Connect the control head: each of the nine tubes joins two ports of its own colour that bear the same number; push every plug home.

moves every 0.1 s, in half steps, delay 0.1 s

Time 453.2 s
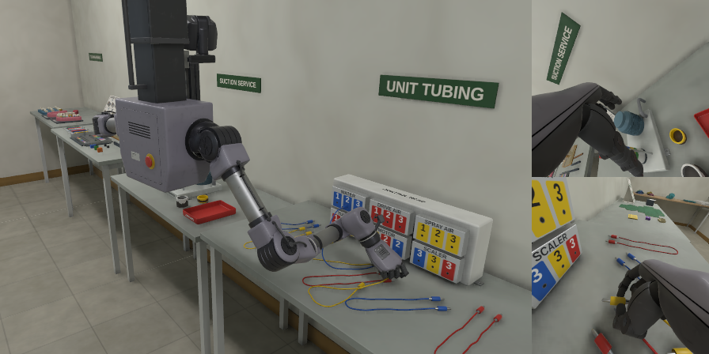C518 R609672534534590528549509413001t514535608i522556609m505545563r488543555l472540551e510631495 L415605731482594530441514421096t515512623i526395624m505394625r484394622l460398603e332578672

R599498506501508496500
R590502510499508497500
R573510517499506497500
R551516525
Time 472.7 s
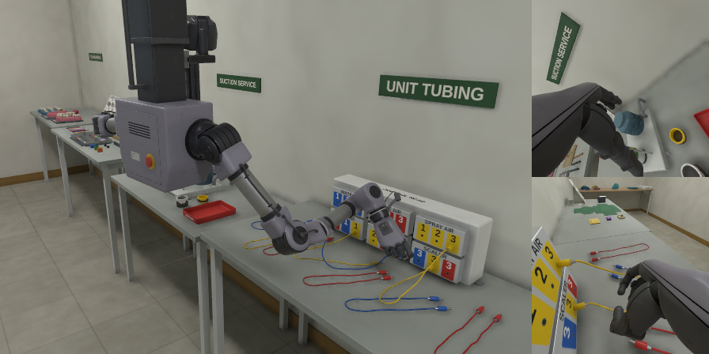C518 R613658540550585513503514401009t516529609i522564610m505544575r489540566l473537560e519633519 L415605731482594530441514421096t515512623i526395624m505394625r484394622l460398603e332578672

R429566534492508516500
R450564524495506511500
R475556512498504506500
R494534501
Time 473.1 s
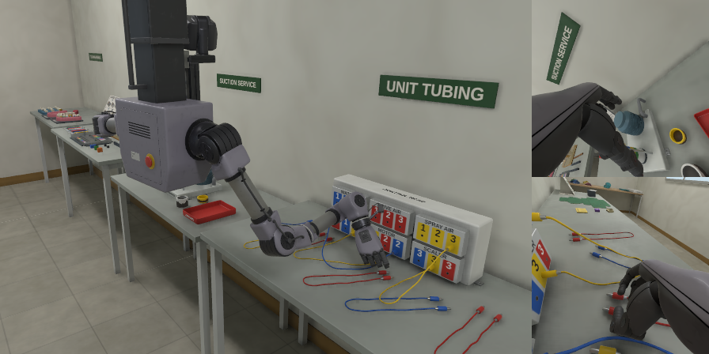C518 R599671547542591506497508400009t516529609i522564610m505544575r489540566l473537560e510640528 L415605731482594530441514421096t515512623i526395624m505394625r484394622l460398603e332578672

R500512500
R500502500
hold
hold
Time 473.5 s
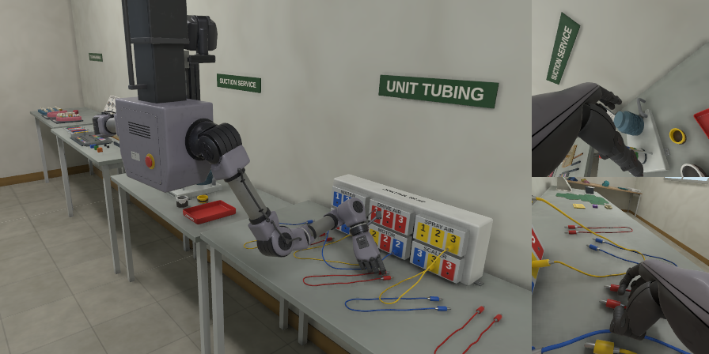C518 R598676547541591506496508400009t516529609i522564610m505544575r489540566l473537560e509640529 L416605731482594530441514421096t515512623i526395624m505394625r484394622l460398603e332578672

hold
R503510499
R504520501499500502500
R506524502
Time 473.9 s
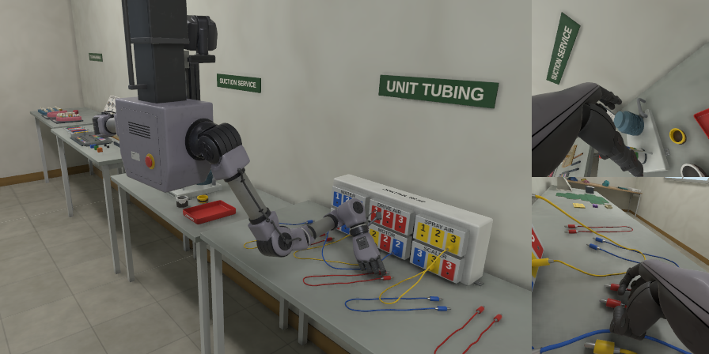C518 R598677547541591506496508400009t516529609i522564610m505544575r489540566l473537560e509640529 L416605731482594530441514421096t515512623i526395624m505394625r484394622l460398603e332578672

R505522503
R501524503t500501500i500499501
Rt500505500i500497501
hold
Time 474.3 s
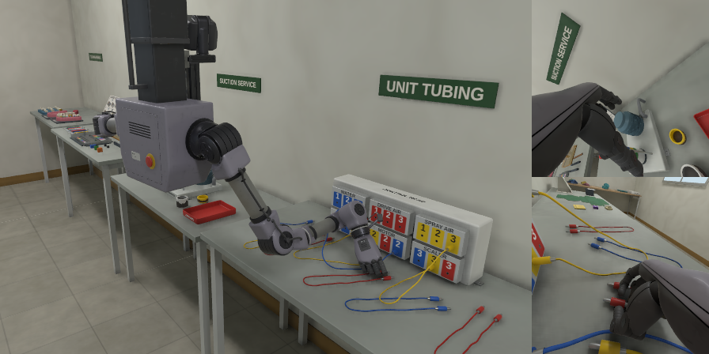C518 R600678547541591504496506400008t516530609i522561608m505544575r489540566l473537560e509640531 L416605731482594530441514421096t515512623i526395624m505394625r484394622l460398603e332578672

Ri500497501
Rt500503499i500498502
Rt500501498i500501501
Rt500505497i500495497m500500497r500500497l500500498
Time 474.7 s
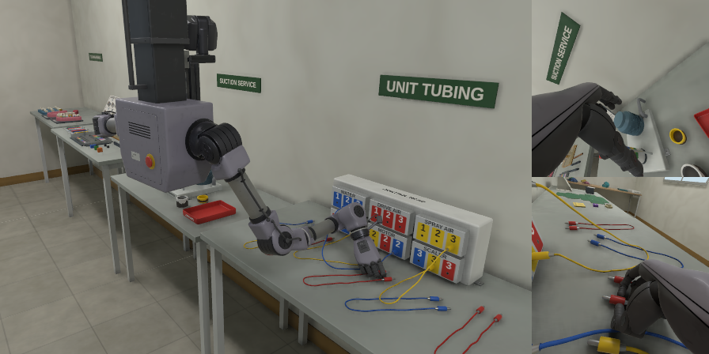C518 R599680547540591505496507400002t516533608i522558609m505544575r489540566l473537560e509640532 L416605731482594530441514421096t515512623i526395624m505394625r484394622l460398603e332578672

Rt500510496i499491495
Rt501511496m500500497r500500497l500500497
Rm500500497r500500497
Rm500500497r500500497l500500498
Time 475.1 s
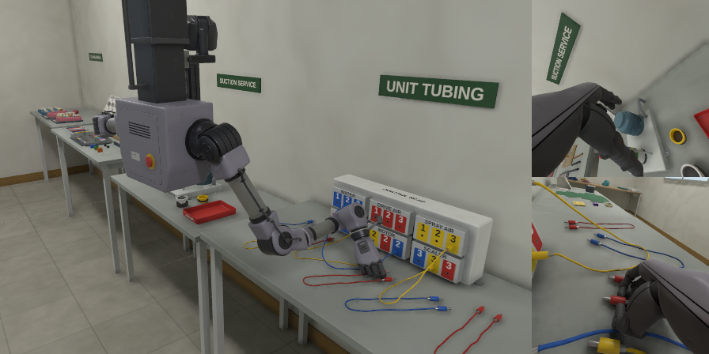C518 R599681547540591505496508400001t515534607i522556608m505544571r489540563l473537557e509640531 L416605731482594530441514421096t515512623i526395624m505394625r484394622l460398603e332578672

Ri499491496m500500497r500500497l500500498
Rm500500497r500500497l500500498
R496500499
R488482499t501510496m500500497r500501497l500501498
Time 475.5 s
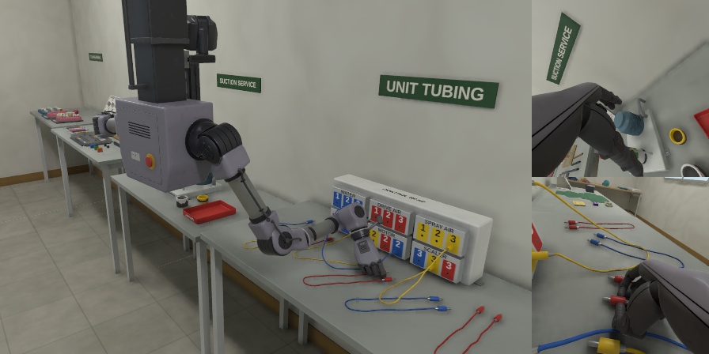C518 R599681547540591505496508400001t515534607i522556609m505544568r489540559l473537555e509640531 L416605731482594530441514421096t515512623i526395624m505394625r484394622l460398603e332578672

R483458500500496500500
R489438519501486498500t502508498i500493497m500500497r500501498l500501498
R498432542501476498500t502509497i499492496r500501499l500501498
R506428559501470496500t502507497i499493496m500501498r500501499
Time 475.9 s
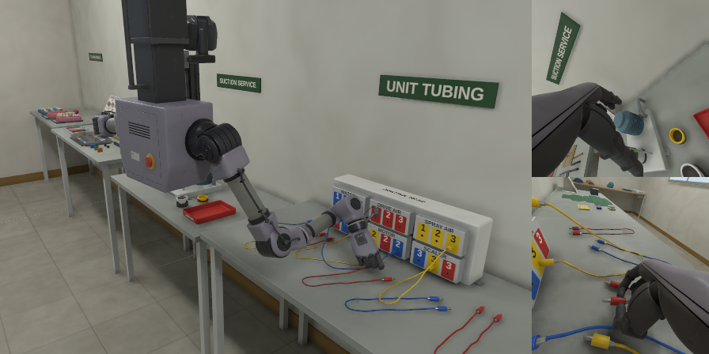C518 R597672549540591508502508400001t514535608i522556609m505544564r488541557l473538553e508641529 L415605730482594530441514421096t515512623i526395624m505394625r484394622l460398603e332578672

R510430564501468496500t502504498i500496498r500501499
R511434563502468497500m500501499r500501499l500501499
R512432561502468497500
R514438562502468497500t502505498
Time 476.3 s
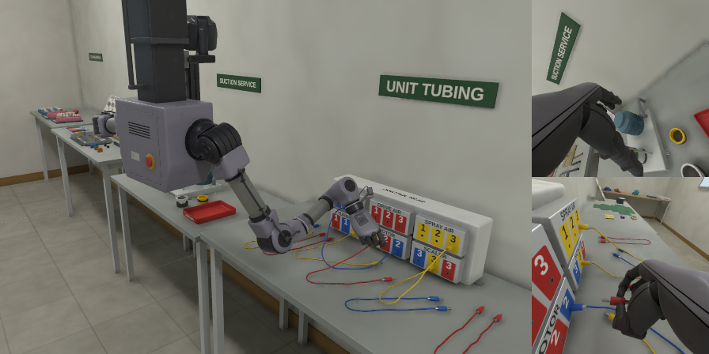C518 R598657563539590518524509403002t514534608i522557609m505545563r488543556l472540551e509640535 L415605731482594530441514421096t515512623i526395624m505394625r484394622l460398603e332578672

R518448563502470497500
R526474551502482497500
R527500535501492498500
R519510518
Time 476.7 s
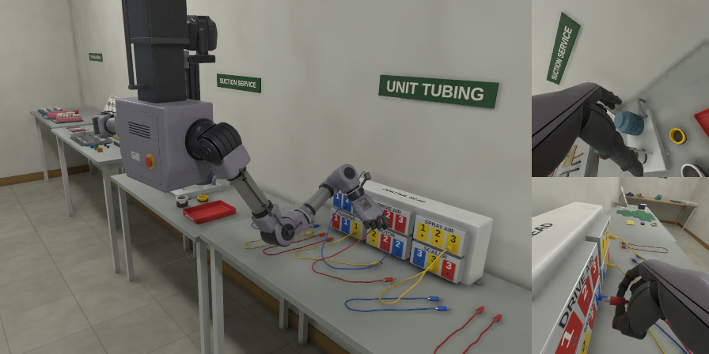C518 R603649574538589525540509409002t515534608i522557609m505545563r488543555l472540551e512638543 L416605731482594530441514421096t515512623i526395624m505394625r484394622l460398603e332578672

R510506507
hold
hold
hold
R504502505501504498500
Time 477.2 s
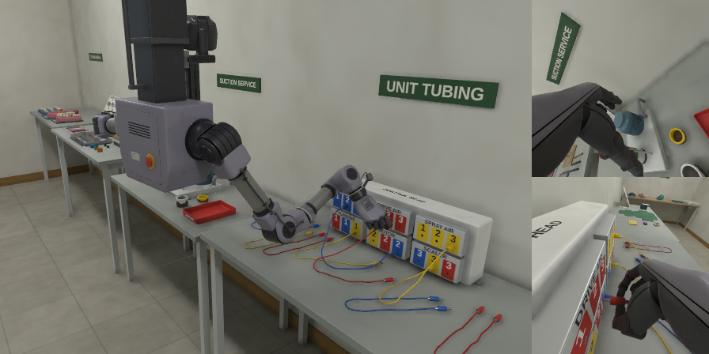C518 R605650576538589526541509409002t515534608i522557609m505545563r488543555l472540551e513637545 L415605731482594530441514421096t515512623i526395624m505394625r484394622l460398603e332578672

R508502510502506497500
R511502512502506497500
R511500509
R508500506
